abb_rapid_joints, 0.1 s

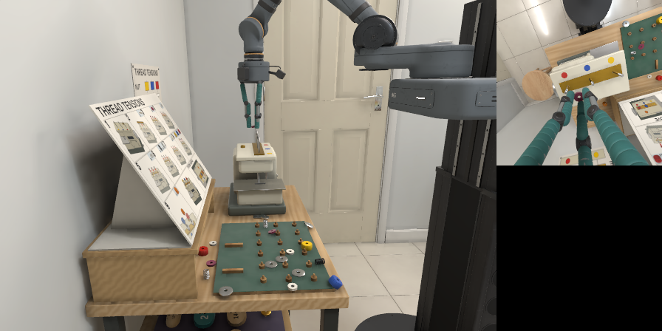R joints 29 -1 35 108 -11 43 -64, 520 -246 262, 1 0 -100, -42 91 0, 20. Torso joints 866. Base. Camera 561 832 413, -2 -96 -26, -100 2 -2
MoveAbsJ [28.6,-0.5,34.7,107.6,-10.8,43.5,-64.4], vmax, fine, tool0;
g_MoveTo 20.3;
Set_torso [866.5];
Set_base [0.0,0.0,0.0];

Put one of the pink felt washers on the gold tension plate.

MoveAbsJ [30.9,0.2,35.5,105.9,-11.6,44.5,-67.2], vmax, fine, tool0;
g_MoveTo 10.9;
